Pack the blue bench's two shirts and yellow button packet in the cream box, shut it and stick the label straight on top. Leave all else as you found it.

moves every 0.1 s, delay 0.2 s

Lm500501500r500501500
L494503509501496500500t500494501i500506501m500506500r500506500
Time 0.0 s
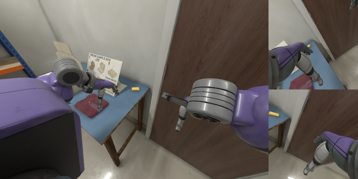C539 R547580302500600500561500579096t515488623i521606624m504606625r487607622e595533240 L465581331500600500439500421096t515512623i521394624m504394625r487393622e399578283 E537539

L486508523502491501500t500489501i500511501m500512500r500512500
L479513533503487501500t500488501i500512501m500512500r500512500
L475517536505484501500t500487500i500512500m500512500r500512500
L474520532506482501500t500488500i500511500m500512500r500512500
L476522526507481502500t500488500i500511500m500512500r500512500
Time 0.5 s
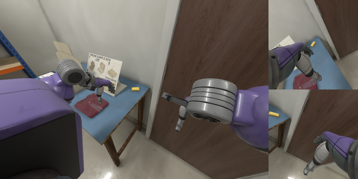C539 R547580302500600500561500579096t515488623i521606624m504606625r487607622e595533240 L459584341499600503451502413078t515500624i521407626m504406625r488406622e399579282 E537539

L479522520507481502500t500498500i500500499m500501500r500506500
L481523514508482501500t500490500i500504500m500502500r500504500
L483523508508482501500t500499500m500503500r500502500
L485523503508482501500t500497500i500505500m500505500r500503500
L488521499509482501500t500499500i500501500m500501500
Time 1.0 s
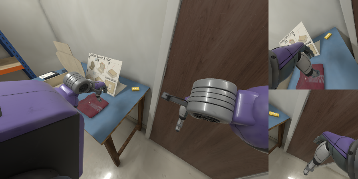C539 R547580302500600500561500579096t515488623i521606624m504606625r487607622e595533240 L446597354494599515486514402052t515485625i521419625m504418625r488419622e402587272 E537539

L491518496509483501500t501486498i500507499m500503499
L493516495508482501500t500499500i500502500m500502500r500501500
L494514494507482502500t500494499i500505500m500504500
L496512493507482502500t499506501i500498501m500501501
L498510493507482501500i500498500
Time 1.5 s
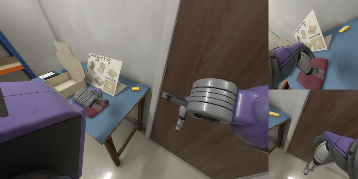C539 R547580302500600500561500579096t515488623i521606624m504606625r487607622e595533240 L441607352486596526517528406042t515480624i521424625m504422625r488422622e410596261 E537539

L499508494506481501500m500499500
L500506495505482501500t500502500
L501506496505482501500
L501505497505481501500e524510505
L501504498504481500500
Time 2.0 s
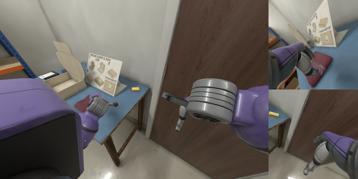C539 R547580302500600500561500579096t515488623i521606624m504606625r487607622e595533240 L440611349475592530547538420047t515484625i521422625m504422625r488422622e423604258 E537539

L501504498504482500500
L502504499504483500500
L502504499504485500500
L501502500502490500500
L501501500501496500500
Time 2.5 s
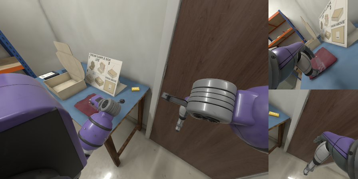C539 R547580302500600500561500579096t515488623i521606624m504606625r487607622e595533240 L440612349467590528568543440047t515484625i521422625m504422625r488422622e434607261 E537539

hold
hold
L499502500
L499511503500499500500
L498521505500498500500
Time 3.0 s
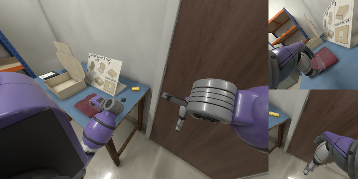C539 R547580302500600500561500579096t515488623i521606624m504606625r487607622e595533240 L441613349465590527571544445047t515484625i521422625m504422625r488422622e438608262 E537539

L498525507500497500500
L497525507
L493519508500498500500e497499503
L489512509
L486506511
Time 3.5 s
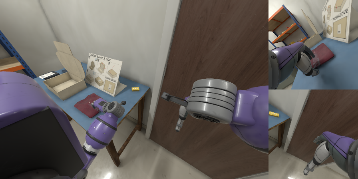C539 R547580302500600500561500579096t515488623i521606624m504606625r487607622e594533240 L439625352464590525573544448047t515484625i521422625m504422625r488422622e439609262 E537539

L485502511
L485497510501500502500
L488492508503500504500
L493485505506500508500
L496480502508500511500
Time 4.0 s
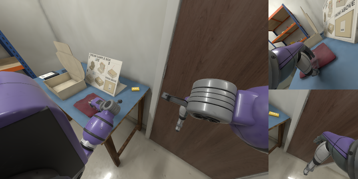C539 R547580302500600500561500579096t515488623i521606624m504606625r487607622e595533240 L432625357462589526573546449047t515484625i521422625m504422625r488422622e436608264 E536539

L497478502509500513500
L495479503509500514500
L493481505509500514500e488496505
L490482507509500513500
L488484508508500513500
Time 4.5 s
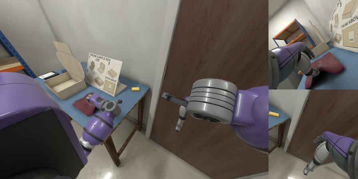C539 R547580302500600500561500579096t515488623i521606624m504606625r487607622e595533240 L428613360443572539559569459047t515485625i521422625m504422625r488422622e432606266 E537539

L486487509508500511500
L484492511506500508500
L482496512503500504500
L484504510499500500500t501501500
L489510507497500496500
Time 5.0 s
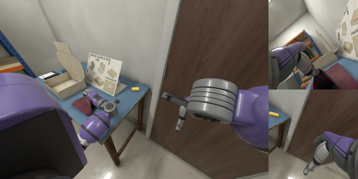C539 R547580302500600500561500579096t515488623i521606624m504606625r487607622e594533240 L420606365432557547547582468045t515482624i521422625m504422625r488422622e426604269 E537539

L495507503t500501500
hold
hold
hold
L500502500498500497500t500495500i500505500m500505500r500505500
L500504501496500494500
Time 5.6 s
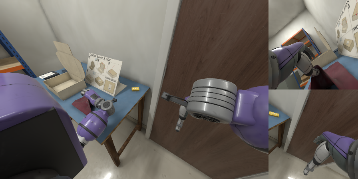C539 R547580302500600500561500579096t515488623i521606624m504606625r487607622e595533240 L418609367434560545549580466047t515484624i521422625m504422625r488422622e426603269 E537539

L500504501494500491500t500495500i500505500m500505500r500505500
L500505500493500489500t500496500i500505500m500505500r500505500
L500506500492500489500t500496500i500504500m500505500r500505500
L499505500493500489500t500496500i500504500m500505500r500505500
L499505501493500489500t500496500i500504500m500505500r500505500e500499504
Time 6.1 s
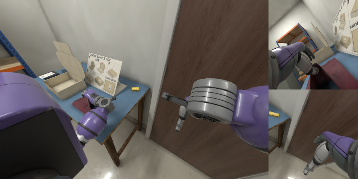C539 R547580302500600500561500579096t515488623i521606624m504606625r487607622e595533240 L418612367444573539560569459034t515478624i521429625m504429625r488429622e428604269 E537539

L500506501493500489500t500496500i500504500m500505500r500505500e499498505
L499506500492500489500t500495500i500504500m500505500r500505500e501499506
L499506500492500489500t500495500i500504500m500505500r500505500
L499506501493500489500t499500500i500504500m500505500r500501500
L499506501493500490500i500505500m500501500
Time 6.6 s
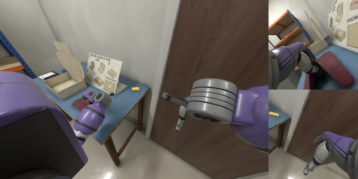C539 R547580302500600500561500579096t515488623i521606624m504606625r487607622e595533240 L418615367460587528572549450020t516472625i521435625m504437625r488436622e428603272 E537539

L499506500494500491500i500505500
L499502501496500493500i500505500
L498487501498500498500
L496472502501500502500t501487497i500504498m500504498r500502499
L496461503503500504500t502476493i499509496m500507497r500503499
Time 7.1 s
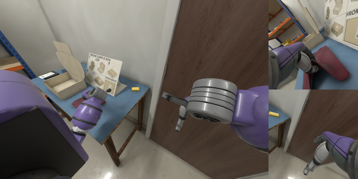C539 R547580302500600500561500579096t515488623i521606624m504606625r487607622e595533240 L418618366474595519578532446018t515473625i521441626m504439626r488437622e430603274 E537539

L496457503503500505500t503470489i499514494m500508497r500504499e491491515
L497452502504501506500i499516494e489489517
L497451502504501507500i499518493m501509497e490488517
L498449501505501507500r500503499e491487517
L498449501506502507500e490486518
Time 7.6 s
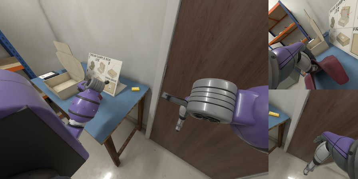C539 R547580302500600500561500579096t515488623i521606624m504606625r487607622e595533240 L416595368467591524574541447013t515469624i521441626m504440625r487440621e425598283 E537539

L498449501506502508500e497489518
L498449501505502508500e512495520
L498448501505501508500e518495521
L499450501506501508500e518494521
L498454501506502508500e510491519
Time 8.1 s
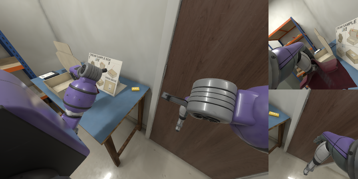C539 R547580302500600500561500579096t515488623i521606624m504606625r487607622e595533240 L415568369456583534566556450013t516469624i519441625m504441625r487441621e427593293 E537539

L498465500504502506500e501489514
L499479500e497491509
L500493500501500501500
hold
L500500500
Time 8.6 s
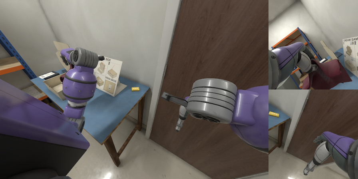C539 R547580302500600500561500579096t515488623i521606624m504606625r487607622e595533240 L414549369449576541559565453013t516469624i519441625m504441625r487441621e429589300 E537539

Lt501474489m500508496
B499502502
B498507505
B496512508
B494517511
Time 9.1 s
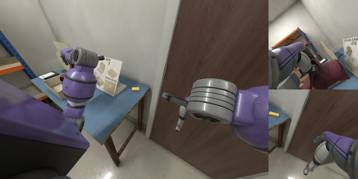C539 R547580302500600500561500579096t515488623i521606624m504606625r487607622e594533241 L414549369449576541559566453013t515469624i519441625m504441625r487441621e428589300 E536539

B492521514
Lt500474490 B490525518
B489529520
B488532522
B488534523
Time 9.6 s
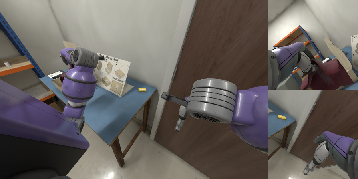C539 R547580302500600500561500580096t515488623i521606624m504606625r487607622e594533240 L414549369449576541559565453013t515469624i519441625m504441625r487441621e429589300 E536539

B487535525
B486537526
B486538526
B486538526
B486536526
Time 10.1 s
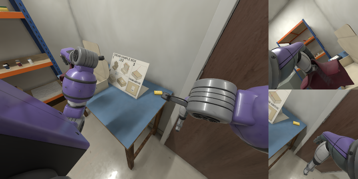C539 R547580302500600500561500579096t515488623i521606624m504606625r487607622e592533242 L414549369449576541559565453013t515469624i519441625m504441625r487441621e426589300 E536539

B486536525
B487534523
B489531521
B490527519
B491523517
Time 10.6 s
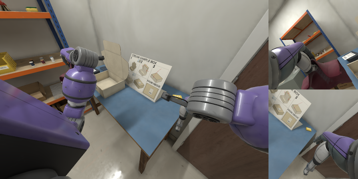C539 R547580302500600500561500579096t515488623i521606624m504606625r487607622e593533241 L414550369449576541559565453013t515469624i519441625m504441625r487441621e427589300 E537539

B493519514
B495515510
Lt499474490i501518492 B497510507
B498505503
B500503502
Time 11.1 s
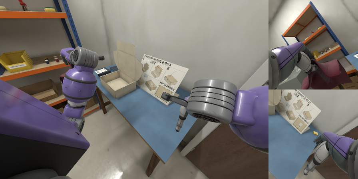C539 R547580302500600500561500579096t515488623i521606624m504606625r487607622e595533240 L414550369449576541559565453013t515469624i519441625m504441625r487441621e430589300 E537539

Li498515494 B502505504
B504510508
B506516512
B508522516
B509526520
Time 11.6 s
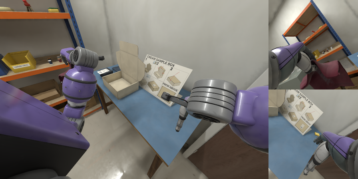C539 R547580302500600500561500580096t515488623i521606624m504606625r487607622e594533242 L414549369449576541559566453013t514470624i521442625m504441625r487440621e428589301 E536539

B510529522
B511533525
Lt502473490 B512535527
B513537528
B513538528
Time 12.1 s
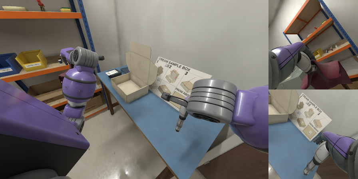C539 R547580302500600500561500579096t515488623i521606624m504606625r487607622e593533243 L414549369449576541559565453013t513470624i521442625m504441625r487440621e427589301 E536539

B513538529
B513538529
B513536527
B512533525
B510529523
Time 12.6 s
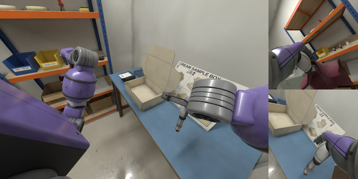C539 R547580302500600500561500579096t515488623i521606624m504606625r487607622e593533243 L414550369449576541559565453013t514470624i521442625m504441625r487440621e427589301 E537539

B509526521
B508523517
B506518513
B505512509
B503506506
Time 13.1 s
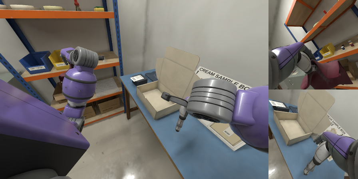C539 R547580302500600500561500579096t515488623i521606624m504606625r487607622e595533240 L414550369449576541559565453013t514470624i521442625m504441625r487440621e429589300 E537539

hold
hold
hold
hold
hold
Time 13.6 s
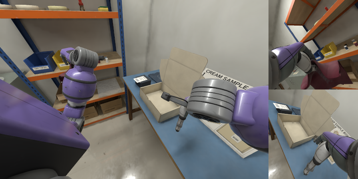C539 R547580302500600500561500579096t515488623i521606624m504606625r487607622e594533240 L414549369449576541559565453013t514470624i521442625m504441625r487440621e429589300 E536539

E493500
E471502
Lt503473490i500516493 E438503
E405505
E382506
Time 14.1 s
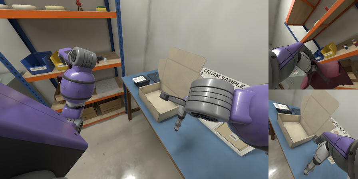C539 R542580305500600500556500583096t515488623i521606624m504606625r487607622e594533246 L405549364446576538562565457013t514470624i521442625m504441625r487440621e425589296 E533539

E377507
Li498514494 E391506
E422504
hold
hold
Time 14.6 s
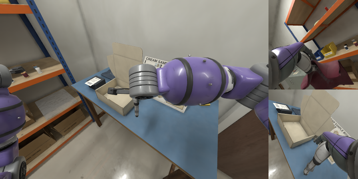C541 R492579318500600500501500600096t515488623i521606624m504606625r487607622e568532297 L345549292435576502576565498013t515470624i523443625m504441625r487440621e399588246 E500541

hold
hold
hold
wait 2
R513499503499500499500t500505501i500495501m500494500r500495500 L512498513500502502500e510504514
R527498507498500499500t500511501i500489501m500489500r500489500 L524496527499504503500e518506526
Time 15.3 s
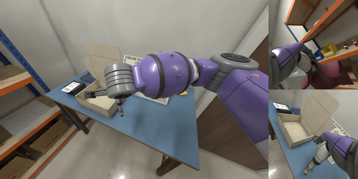C541 R483579317500600500491500600096t515488623i521606624m504606625r487607622e560532304 L339549277435576495575565506013t515470624i523443625m504441625r487440621e398588236 E494541

R539497510497500499500t500511501i500488501m500488500r500488500 L533495538499505504500e525506534
R543497511497499498500i500495500m500499500r500494500 L535495541499506504500e523503532
R543497511497499498500t500509501i500496501m500498500r500494500 L535497542500507503500e526503531
R544498512497500498500t500502500i500499500m500497500r500498500 L535497542500507502500e530501532
R544500512497500497500t500503500i500497500m500495500r500497500 L535497542500507501500
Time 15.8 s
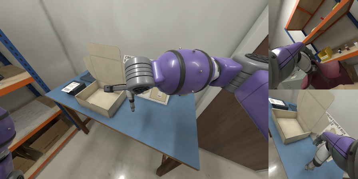C541 R499578321503600496490504599080t515500624i521593626m504597625r488594622e579531297 L353547293431572500572569499013t515470624i523443625m504441625r487440621e410591251 E494541

R544501513498499497500m500495500r500498500 L536499543500507500500
R544502513498499497500t500504500i500499500m500498500 L536500542500507499500t503473490i497515494r501503499
R544502513498499496500t501516500i500493501m500495500 L536500542499506498500
R543503513499499496500t500501500i500500499m500499500 L536500541499506497500
R543504514500500496500t500495499i500501499e523498477 L536500541500507496500e519488523
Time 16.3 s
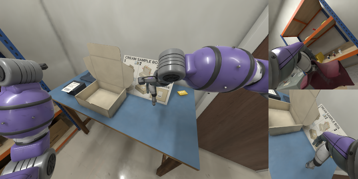C541 R523578327507599491489509599069t515506625i521590626m504591625r488590622e597532285 L373546315431572508571570490013t515470624i521442625m504441625r488441621e423588266 E494541

R542505514500500496500e521498478 L537500539500507496500i500517493e514486521
R542506514500499496500e518500479 L537500539499507495500e518485521
R541507515500499496500 L537500539499506495500e523484521
R541508517500499496500 L538500539499506495500
R541510518501499496500 L538501539499506494500
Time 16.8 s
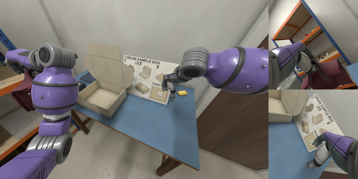C541 R546581334515598491488511599070t515504624i521590625m504589625r488590622e607531274 L393546337438577514574564480013t515470624i519442625m504442625r488441621e434580278 E494541

R541510519501499496500 L538501540499507494500
R538511519502499496500 L537501539499506494500
R537512521502498496500 L537503539499506494500e513474516
R537514523502498496500 L538505541499507493500e503470516
R535514525503499496500 L534509539498507493500e499470514
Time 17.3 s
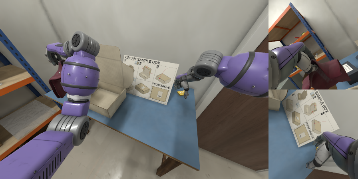C541 R568586344522597493487510599071t515504624i521590625m504589625r488590622e611533268 L414547358448583518578555471013t515470624i519442625m504442625r488442621e447568287 E494541

R532515527503499496500 L525521530498505493500e501482508
R531516529503498496500 L516535520499504494500e499497501
R528518530504498496500 L507547511499502495500e495512494
R525518532504498496500 L501549504499501497500e495519491
R523520534504498496500 L501549499499501497500
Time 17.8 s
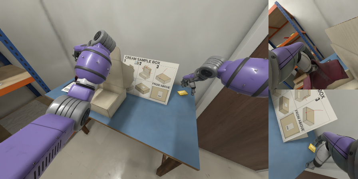C541 R585593357528596496485508599071t515504624i521590625m504589625r488590622e610535269 L428556373458589519580547463013t515470624i519442625m504442624r488442621e447561291 E494541

R520518536504498497500 L506544497499501497500
R517520537504498497500 L513541494499500497500t501473490r500501500
R514519537504498497500 L518536492499500498500
R511517532504498498500 L520533491499500498500e503514492
R508513525504498498500 L519532491499500497500e500511493
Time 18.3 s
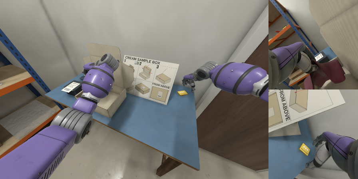C541 R598605377535594503482503598071t515504624i521590625m504589625r488590622e599542282 L432582372463591518582541461013t515470624i519442625m504442624r488441621e448573285 E494541

R504508515 L517531491498500496500e502509494
L517530492498500496500e502507495
L516530492498500495500e500506496
L515529493497500495500e499504497
L515530493497500494500e502505497
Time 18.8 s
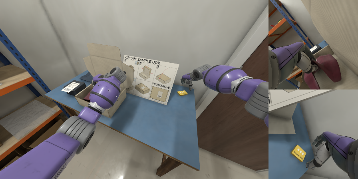C541 R602609386537593508480500598071t515504624i521590625m504589625r488590622e593545287 L441598368468593516584536460013t515470624i519442625m504442624r488441621e449577282 E494541

L514529493497500494500e502505497
L514527494498500494500e502503497
L512524494498500495500e503503497
L508516496e503503498
hold
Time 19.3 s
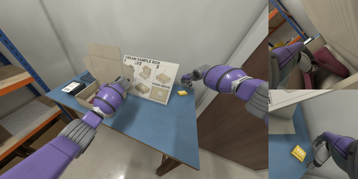C541 R601609386537593508480500598071t515504624i521590625m504589625r488590622e593545287 L450615364478597511588525458013t515470624i519442625m504442624r488441621e450580280 E494541

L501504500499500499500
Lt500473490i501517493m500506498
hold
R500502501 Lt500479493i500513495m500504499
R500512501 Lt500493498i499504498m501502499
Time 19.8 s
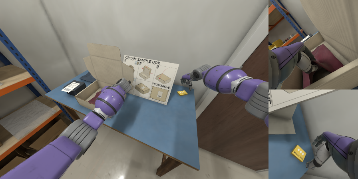C541 R601609386537593508480500598071t515504624i521590625m504589625r488590622e593545287 L451617363479597510588523458013t515470624i520442625m504442624r488442621e450580280 E494541

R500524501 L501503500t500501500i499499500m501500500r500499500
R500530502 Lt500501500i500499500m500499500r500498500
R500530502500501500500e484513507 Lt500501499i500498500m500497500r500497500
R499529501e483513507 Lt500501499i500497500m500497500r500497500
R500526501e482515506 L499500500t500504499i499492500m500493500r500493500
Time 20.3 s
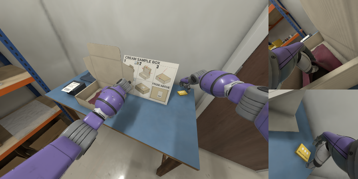C541 R601621386536593507480500598071t515504624i521590625m504589625r488590622e588551289 L452617363479597510588523458017t515473624i519440625m504441624r488440621e450580280 E494541

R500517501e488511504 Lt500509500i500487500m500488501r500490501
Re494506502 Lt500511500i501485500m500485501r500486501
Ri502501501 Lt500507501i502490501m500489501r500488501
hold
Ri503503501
